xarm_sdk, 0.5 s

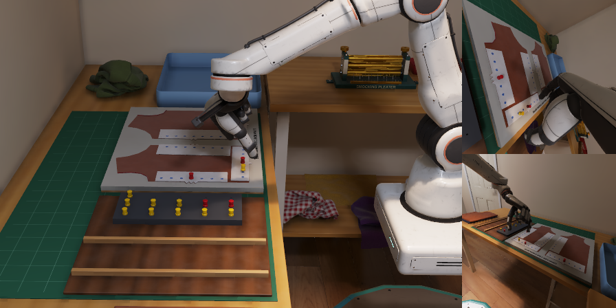R 539 -95 106, -41 -22 -89, 49 -87 -1, 61, tips 21 11 177, 21 125 178, 9 62 105, -14 57 94, -30 55 85. Base. Camera 562 1293 785, 0 -89 -46, -100 0 1
arm.set_servo_cartesian([539.2, -95.3, 106.3, -179.6, 27.6, 29.6])
arm.set_gripper_position(377)
arm.move_thumb(21.5, 11.3, 177.0)
arm.move_index(21.5, 124.7, 178.3)
arm.move_middle(9.1, 61.5, 105.5)
arm.move_ring(-14.0, 56.9, 93.9)
arm.move_little(-29.9, 55.5, 84.7)
base.move(0.0, 0.0, 0.0)

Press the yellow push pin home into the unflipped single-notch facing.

arm.set_servo_cartesian([532.2, -97.5, 107.7, -179.0, 22.9, 39.4])
arm.set_gripper_position(215)
arm.move_thumb(21.4, 28.3, 177.0)
arm.move_index(21.5, 102.2, 178.3)
arm.move_middle(9.0, 61.5, 105.6)
arm.move_ring(-14.1, 57.1, 94.1)
arm.move_little(-29.5, 55.5, 84.7)
base.move(0.2, 0.0, 0.0)
